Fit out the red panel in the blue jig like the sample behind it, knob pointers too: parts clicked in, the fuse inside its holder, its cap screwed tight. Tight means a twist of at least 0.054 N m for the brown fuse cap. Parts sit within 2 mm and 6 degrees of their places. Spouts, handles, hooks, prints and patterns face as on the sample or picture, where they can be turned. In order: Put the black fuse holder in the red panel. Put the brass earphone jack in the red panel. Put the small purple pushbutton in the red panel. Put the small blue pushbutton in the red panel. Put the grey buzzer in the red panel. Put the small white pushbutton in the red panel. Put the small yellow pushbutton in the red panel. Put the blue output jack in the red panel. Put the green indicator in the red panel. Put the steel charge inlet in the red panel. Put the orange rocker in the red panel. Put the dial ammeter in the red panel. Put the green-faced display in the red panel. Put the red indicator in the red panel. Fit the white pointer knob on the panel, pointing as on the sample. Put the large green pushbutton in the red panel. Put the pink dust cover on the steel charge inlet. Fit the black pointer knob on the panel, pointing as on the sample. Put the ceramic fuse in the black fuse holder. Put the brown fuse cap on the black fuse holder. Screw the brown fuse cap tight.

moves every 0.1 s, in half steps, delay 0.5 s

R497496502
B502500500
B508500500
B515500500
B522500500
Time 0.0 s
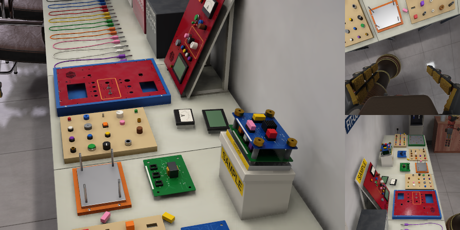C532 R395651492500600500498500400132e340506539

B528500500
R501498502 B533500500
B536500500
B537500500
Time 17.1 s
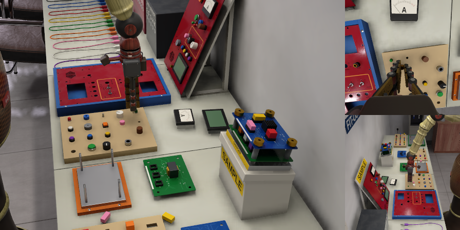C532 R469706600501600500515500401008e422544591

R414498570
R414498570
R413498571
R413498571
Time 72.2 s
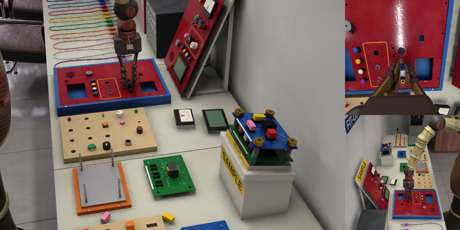C532 R466713646501600500597499523016e422551622

R498530497
R498518497
R498506497
R498498497
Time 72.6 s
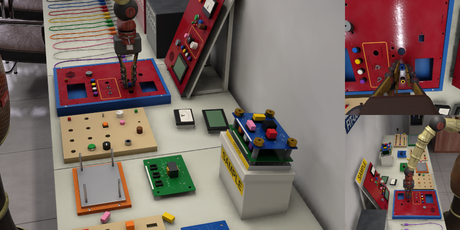C532 R466714646501600501597499524016e423552622

R498492497
hold
hold
R495492496500500500510
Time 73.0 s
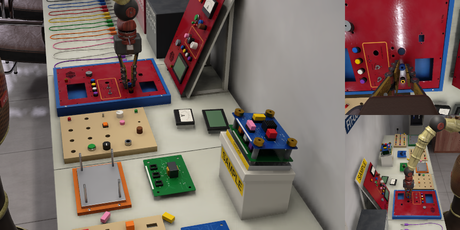C532 R466714646500600501597500524016e423552622

R496492498500500500507
hold
hold
hold
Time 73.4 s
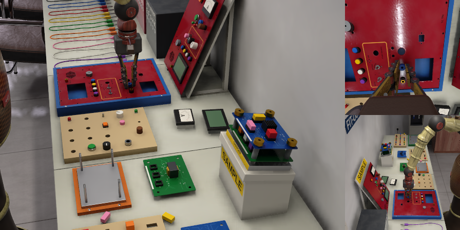C532 R466714646500600500597499523016e423551622

hold
R499490496
R500476493
R502470474
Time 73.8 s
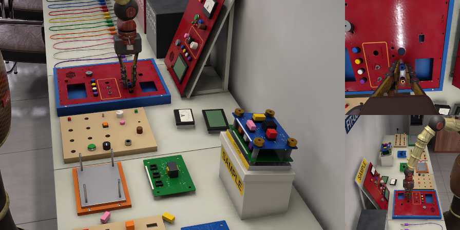C532 R466713646501600501597499523019e422551622

R508474444
R516482419500500500496
R517490407
R519494403
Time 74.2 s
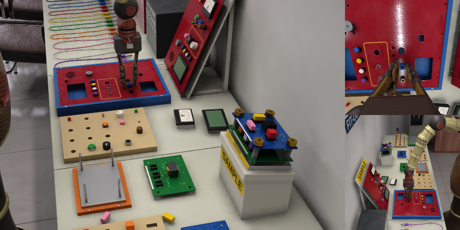C532 R466711646501600500597499524023e422549621

R518498406
R517502414
R515506425
R510510443
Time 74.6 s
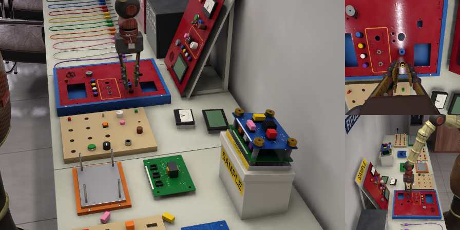C532 R469707630501600501597499524023e424545611

R504514466
R500514486
hold
hold
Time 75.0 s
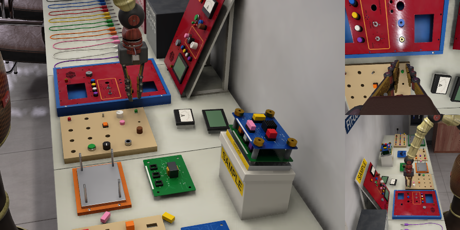C532 R473708613500600501597499524019e427545601

hold
R498496497
hold
hold
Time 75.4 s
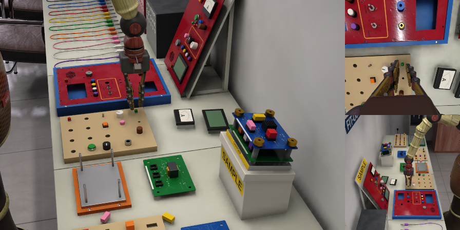C532 R475712607500600500597500524019e430548596

hold
hold
R498514497
R498530497500500500481
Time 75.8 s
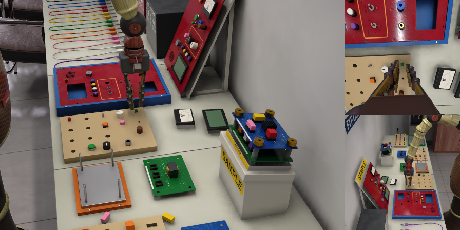C532 R475711607501600500597499524019e430548596

R498530497
R500516500
hold
R496498498
hold
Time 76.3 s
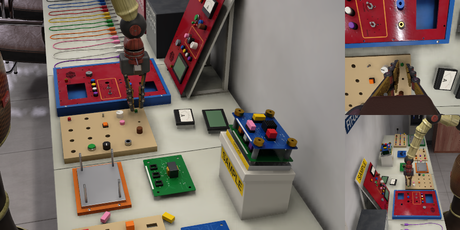C532 R474714607500600500597500524019e430549596

hold
hold
R499482498
R497464499
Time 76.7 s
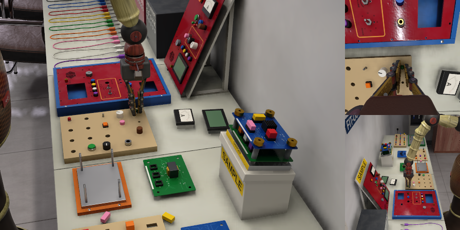C532 R475717607501600500597499524008e432553597

R494442509
R488434525
R480450552
R470476578
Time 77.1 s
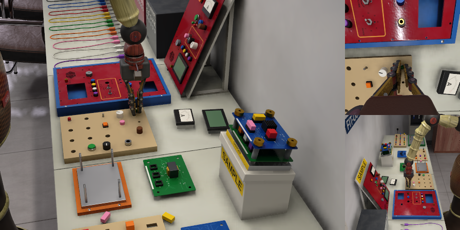C532 R475717607500600500597500524007e432552597

R466492593
R467496594
R467498590
R466496588
